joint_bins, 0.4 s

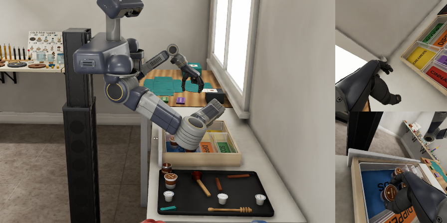R joints 23 66 -90 85 102 -78 -78, 360 7 829, 0 0 -100, -71 71 0, 36, tips 15 21 124, 24 72 125, 6 73 125, -10 43 56, -22 41 51. L joints 93 62 -58 106 77 -89 -15, 397 421 982, 0 0 -100, -97 26 0, 70, tips 15 -4 124, 24 -89 126, 6 -89 125, -10 -40 66, -21 -39 60. Torso joints 542. Base. Camera 211 -1525 1531, 3 94 -33, 100 -2 2

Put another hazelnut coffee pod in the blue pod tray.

128 128 128 128 128 128 128 111 127 117 129 129 135 129 128 135 130 128 128 128 128 128 128 128 128 128 128 128 128 128 188 128 128 128 128 128 128 128 128 128 128 128 128 128 128 128 128 128 128 128
